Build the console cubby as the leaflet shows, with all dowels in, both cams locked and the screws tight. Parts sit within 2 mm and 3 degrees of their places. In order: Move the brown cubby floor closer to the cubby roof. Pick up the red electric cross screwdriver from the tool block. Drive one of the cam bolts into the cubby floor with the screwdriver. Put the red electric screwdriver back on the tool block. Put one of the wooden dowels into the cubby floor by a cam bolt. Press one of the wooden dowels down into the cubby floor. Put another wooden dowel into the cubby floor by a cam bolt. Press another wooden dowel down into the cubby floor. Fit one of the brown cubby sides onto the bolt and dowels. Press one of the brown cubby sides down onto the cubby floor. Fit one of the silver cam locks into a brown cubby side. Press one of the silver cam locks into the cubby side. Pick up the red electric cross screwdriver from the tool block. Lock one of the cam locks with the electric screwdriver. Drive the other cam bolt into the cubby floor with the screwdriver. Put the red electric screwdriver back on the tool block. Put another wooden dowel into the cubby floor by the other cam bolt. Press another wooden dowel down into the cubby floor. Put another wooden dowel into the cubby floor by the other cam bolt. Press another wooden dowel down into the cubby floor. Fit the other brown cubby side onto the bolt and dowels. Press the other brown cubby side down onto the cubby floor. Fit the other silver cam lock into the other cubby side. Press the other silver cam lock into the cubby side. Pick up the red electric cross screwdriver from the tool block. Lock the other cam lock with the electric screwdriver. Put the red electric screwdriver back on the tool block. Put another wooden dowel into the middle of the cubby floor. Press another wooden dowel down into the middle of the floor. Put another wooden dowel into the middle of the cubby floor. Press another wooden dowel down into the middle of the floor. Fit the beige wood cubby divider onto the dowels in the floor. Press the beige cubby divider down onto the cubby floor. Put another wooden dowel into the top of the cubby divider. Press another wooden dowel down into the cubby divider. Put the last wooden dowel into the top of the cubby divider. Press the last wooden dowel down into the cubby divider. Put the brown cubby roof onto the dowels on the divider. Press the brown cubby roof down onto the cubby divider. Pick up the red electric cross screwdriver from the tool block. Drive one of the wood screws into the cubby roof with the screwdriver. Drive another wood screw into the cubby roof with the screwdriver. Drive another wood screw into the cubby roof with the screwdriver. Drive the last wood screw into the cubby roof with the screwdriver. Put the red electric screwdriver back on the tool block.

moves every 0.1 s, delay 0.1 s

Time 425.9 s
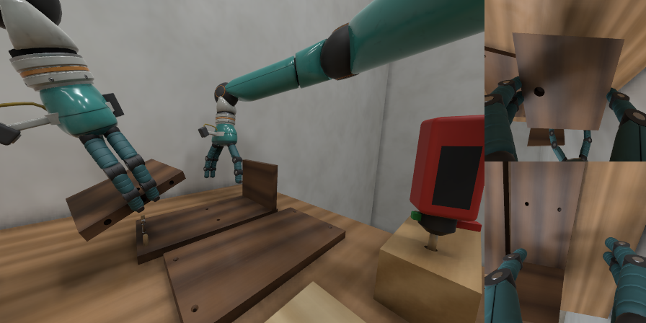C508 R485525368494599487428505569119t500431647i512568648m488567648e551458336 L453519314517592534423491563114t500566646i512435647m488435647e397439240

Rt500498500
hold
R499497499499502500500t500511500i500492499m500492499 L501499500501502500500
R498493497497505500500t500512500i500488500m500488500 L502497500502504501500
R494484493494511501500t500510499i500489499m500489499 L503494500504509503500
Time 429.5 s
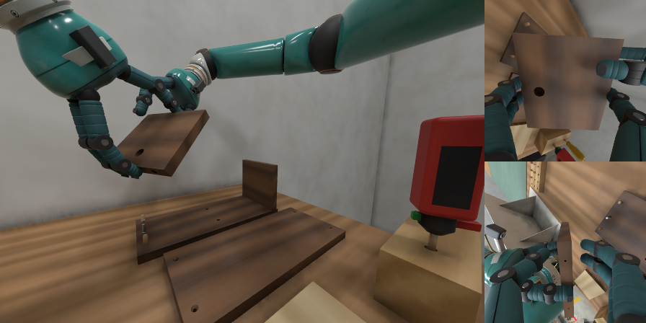C508 R458491328469570435530572563043t500469646i512530647m488530646e544455336 L465499315531571563531430564114t500566646i512435647m488435646e393433231

Rt500505500i500495500m500496500
Rt500505500i500495500m500496500
Rt500505500i500495500m500496500
Rt500505500i500495500m500496500
Rt500505500i500495500m500496500
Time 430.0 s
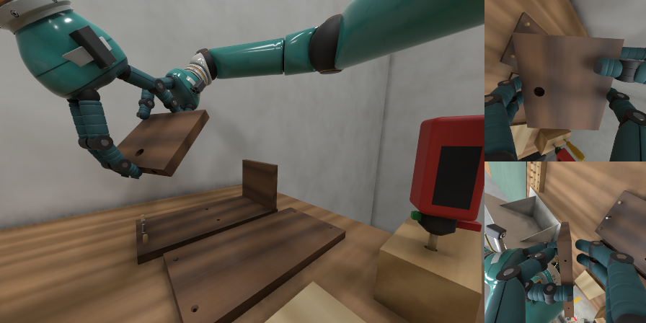C508 R458491328469570435530572563028t500477646i512522647m488523646e544455336 L465499315531571563531430564114t500566646i512435647m488435646e393433231

Rt500505500i500495500m500496500
Rt500505500i500495500m500496500
Rt500505500i500495500m500496500
Rt500505500i500495500m500496500
Rt500501500i500499500m500496500
Rm500496501
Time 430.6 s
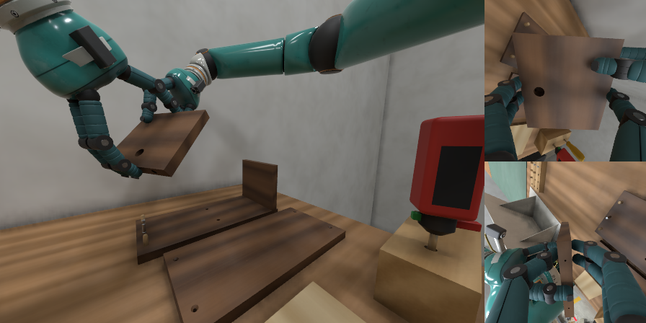C508 R458491328469570435530572563013t500485646i512515647m488517646e544455336 L465499315531571563531430564114t500566646i512435647m488435646e393433231

Rm500496500
Rt500509497i500493498m500496498
Rt500523489i500483493m500486493
Rt500533480i500474487m500476488
Rt500535477i500471485m500473486 L500500500t500482503i500514503m500517503
Rt500534478 Lt500494501i500505501m500506501
Lt500501500i500499500m500499500
Lt500502500i500498500m500498500
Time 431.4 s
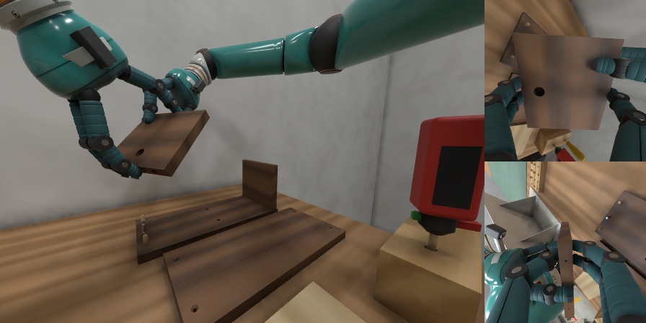C508 R458491328469570436530572563009t500488645i512514646m488514646e544455336 L465499315531571563531430564116t500567646i512435647m488435646e393433231

Lt500503500i500497500m500497500
Lt500503500i500496500m500496500
Lt500506500i500494500m500494500
hold
hold
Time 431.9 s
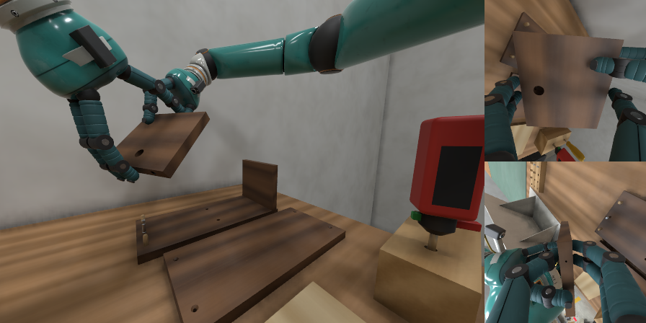C508 R458491328469570436530572563009t500488645i512514646m488514646e544455336 L465499315531571563531430564126t500574645i512427646m488427646e393433231

hold
hold
L499497497
L497494494
L495489490
L494485486
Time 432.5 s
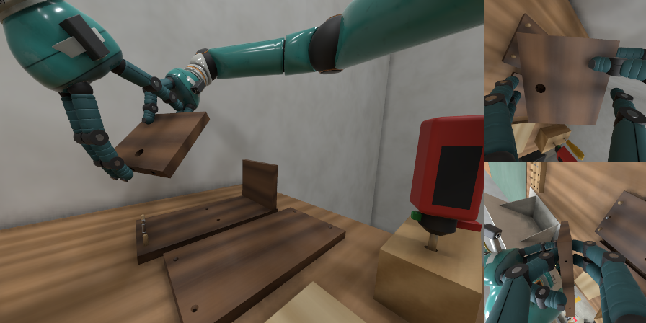C508 R458491328469570436530572563009t500488645i512514646m488514646e544455336 L464498313531571563531430564126t500576645i512426647m488426646e392432230

L493482484
L493483484
L494487489
L497492493e499494490
L499497497e501495495
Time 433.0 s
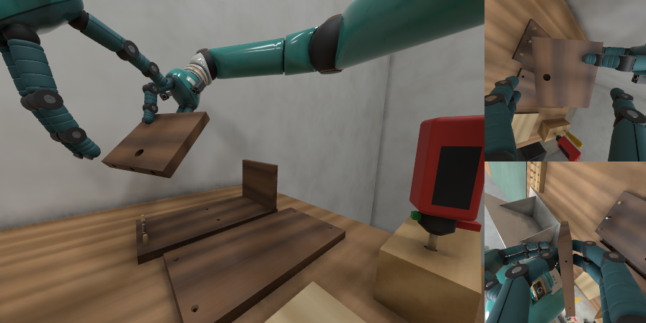C508 R458491328469570436530572563009t500488645i512514646m488514646e544455336 L460489306531571563531429564126t500576645i512426647m488426646e389428220

L500499499
hold
hold
R499500500502501499500 L497499501t500495500i500504500m500505500
R497501501505504497500 L495499503499499500500t500487500i500512500m500513500
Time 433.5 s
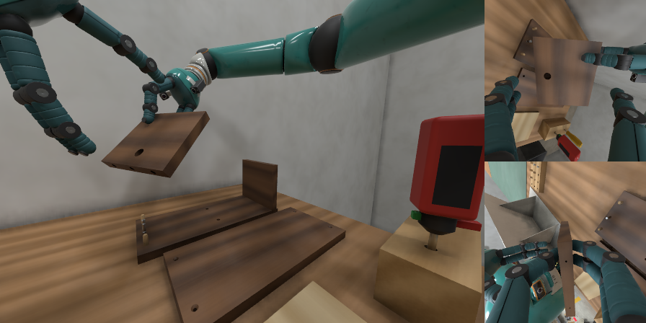C508 R458491328469570436530571563009t500488645i512514646m488514646e544455336 L460489305531571563531430564126t500575645i512426647m488426646e389427218

R493502503510507494500 L495499503497495501500i500512500m500513500
R489505505514511492500 L496499502494492503500t500490500i500511500m500512500
R485507505516514489500 L497499502490488504500t500493500i500511500m500512500
R482508506518516486500e479477491 L498501502488485504500t500494500i500511500m500512500
R481510507518516484500e470476488 L498503502487484503500t500495499i500511499m500512500
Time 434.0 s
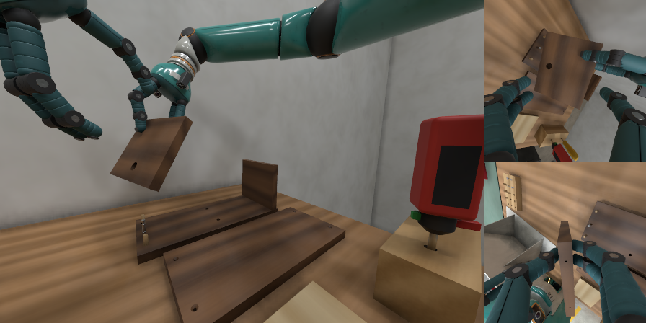C508 R452494331471587460552549570009t500488645i512514646m488514646e542449334 L457488307519579558523439576096t500559646i512445647m488447646e393423221

R483512506517516484500t500533479m500472485e465480487 L497505502487483503500t500494499i500511499m500512500
R485514505516516483500e462485485 L498507502488485502500t500492500i500512500m500512500
R489516504515516483500e461490484 L500510502490488501500t500491500i500511500m500505500
R493518502511513486500e467495486 L500516501t500490500i500505500m500505500
R496518500507508490500e477500490 L499519501t500491500i500504500
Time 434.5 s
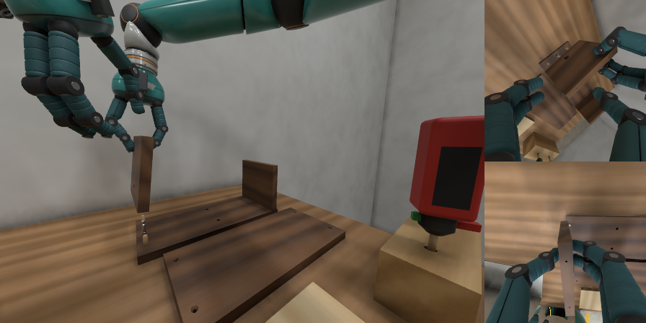C508 R445503334494600493581509558009t500488645i512514646m488514646e523439327 L456493307502590543503457590069t500548645i512462646m488461646e403419231

R499515500504504494500e486505496 L500515500500500500500t500491500m500503500
R500513500e495506500 L500510500t500499500i500504500m500504500
R501508499 L500505500t500493499i500509499m500509499
Lt500497500i500502500m500502500
Lt500489498i500506499m500505499
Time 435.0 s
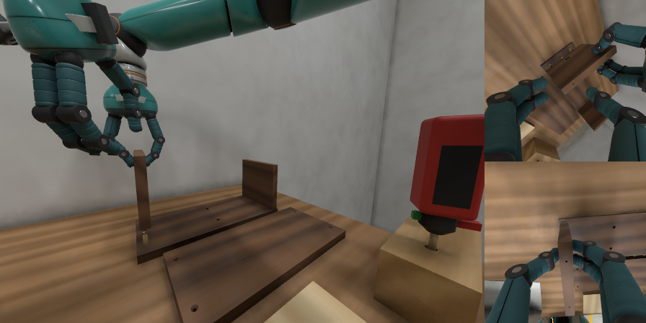C508 R444509334501600498585500553009t500488645i512514646m488514646e516441324 L456499307502591542503458591052t500537645i512468646m488469646e403421233

Lt500500501i500496501m500496501
R500500500 Lt500502501
R499501500499500499500
R498503500498499499500 Li500498500m500498500
R498505500
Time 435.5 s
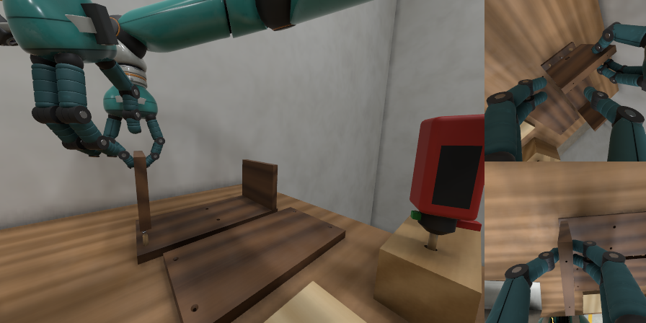C508 R444510334502600498584500554009t500488645i512514646m488514646e516441324 L456499307502591542503458591053t500536646i512465647m488466647e403421234

R499506500
R500504500
hold
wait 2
R500501499
R500503499
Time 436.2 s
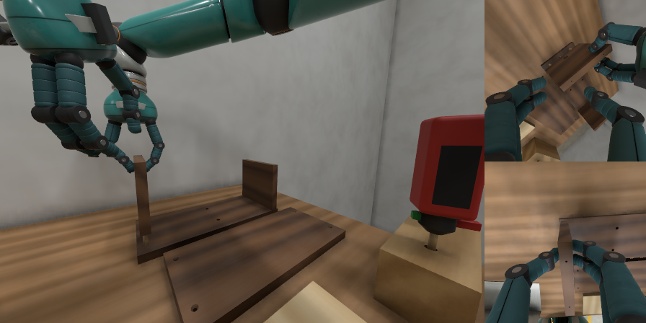C508 R444512334502600497584500554009t500488645i512514646m488514646e515443325 L456499307502591542503458591054t500536646i512465647m488465647e403421234

R500505499500500499500
R500506499
R500507500
R500507500
R500506500t500532480i500471485
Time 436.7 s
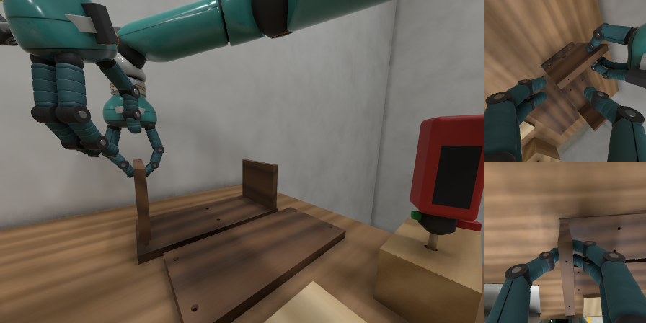C508 R444515334503600497584499554009t500488645i512514646m488514646e514444325 L456499307502591542503458591054t500536646i512465647m488465647e403421234

R500506500
R500508500500500500500
R501509500
R501510500
R501511499
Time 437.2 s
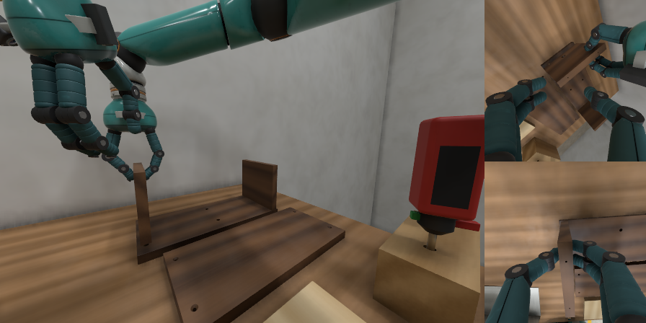C508 R443517334502600498584500554009t500488645i512514646m488514646e514445325 L456499307502591542503458591054t500536646i512465647m488465647e403421234

hold
R501510500t500533478m500474487
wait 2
R501508500t500518491i500485494m500486494 L500503501
R500505500t500499500i500499500m500499500 L500507501
R500503501t500498500i500501500m500501500 L500509500
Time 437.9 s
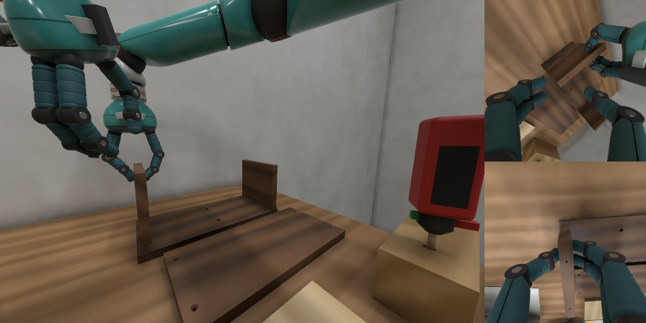C508 R443517335502600498584499554009t500488644i512514646m488515646e514445325 L456499307502591542503458591054t500536646i512465647m488465647e403421234

R500501501t500498500i500502500m500502500 L501509500
R500499500t500497500i500503500m500503500 L501511499500499500500
R500499500t500492500i500507500m500508500 L501513499
R501504500500500501500t500491500i500507500 L501513499e503501505
R502511499501500502500t500494501i500505500m500504501 L500513500
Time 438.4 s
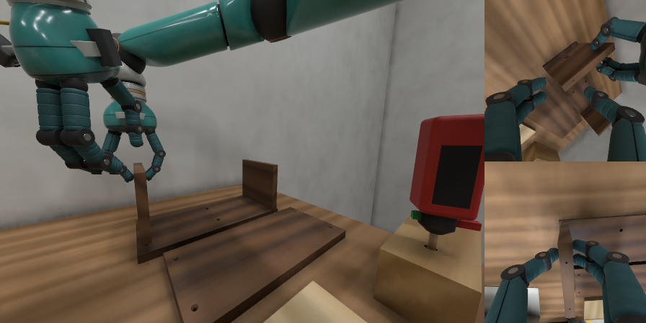C508 R443517334503600497584499554020t500482645i512519647m488519646e514446325 L457505307501591542502458591054t500536646i512465647m488465647e404423236

R502519498501499502500 L501511500
R502525498501499502500 L500511499500500501500
R501526499 L500509500
R501524500500500501500e499509502 L500508500
R500519500e499507501 L500507500
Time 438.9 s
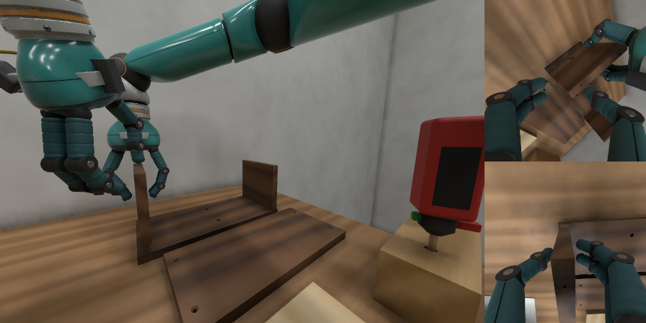C508 R444528334500600499584501555030t500476646i512524647m488523647e516450327 L457511307501591542503458591054t500536646i512465647m488465647e405425239

R500514499e498507501 L500506500
R500509499e497504500 L500505500
R500506500 L500505500
R500505501 L500505500
R500508500 L500507500
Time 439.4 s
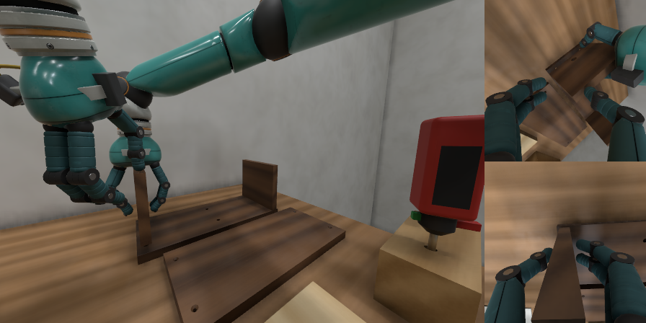C508 R444534334499600499584502555030t500476646i512524647m488523647e515452327 L457514307501591542503458591054t500536646i512465647m488465647e405426240

R500510500 L500509500
R501514500 L499511501t500499500
R501516500 L499513501
R501518500 L499515501t500498500
R501521500 L499517501
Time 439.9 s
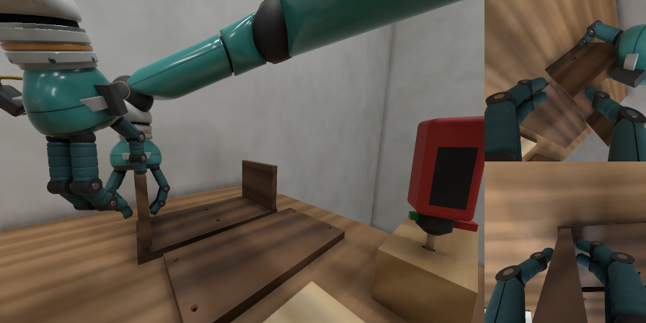C508 R444536334498600499584502555030t500476646i512524647m488523647e514454328 L457517307501590544503456590056t500538645i512465647m488465647e404428241

R502524501 L499519501
R502527501 L498522502t500495501e503508509
R499501503500500499500 L498499503499500500500t500495501i500499500m500499500e500499499
L498497503t500494501e499499498
R499501502500500500500 Lt500494501i500499500m500499500e502499501
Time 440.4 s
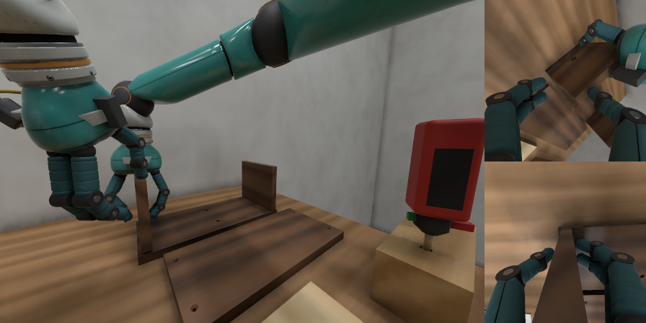C508 R443537334497600499584503555030t500476646i512524647m488523647e514455328 L457518307501588547502453588058t500540645i512465647m488465647e403429242

Lt500497501
Lt500498500
R501502500 L500501500t500497500i500501500m500501500
R503502498 L500500498
R503499498 L500498498
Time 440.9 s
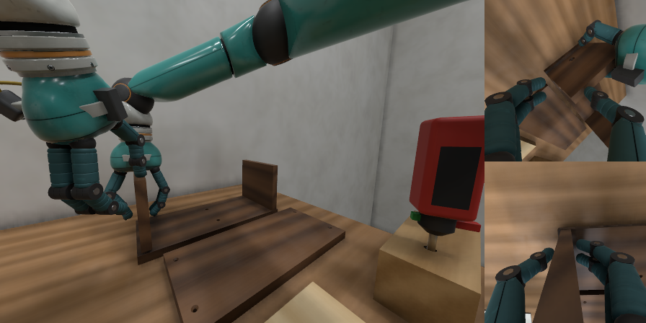C508 R443537334497600499584503555030t500476646i512524647m488523647e515454328 L457518307501589546502454589055t500536646i512464647m488464647e404428241

R502495499 L500496498t500497499
R501485499 L500493500t500498499
R500474500 L500490500t500501500
R500466501 L500488500t500503500
R499463501 L500485500
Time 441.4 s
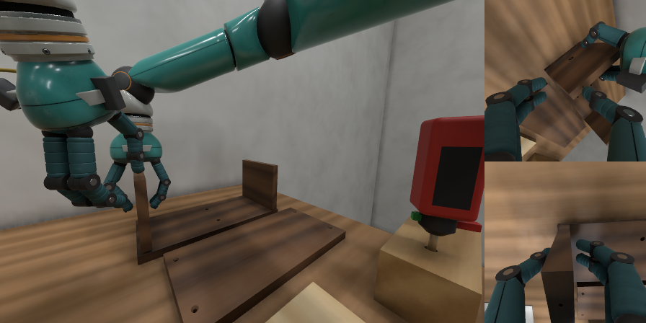C508 R444530333497600499584503555030t500476646i512524647m488523647e517451328 L457514307500589545503455589051t500533645i512465647m488465647e404427239

R499463500e503481495 L500485501e500497496
R500465500e502481494 L500487500e501492494
R500471500 L500490500
R500481500 L500492500
R500490500 L500495500
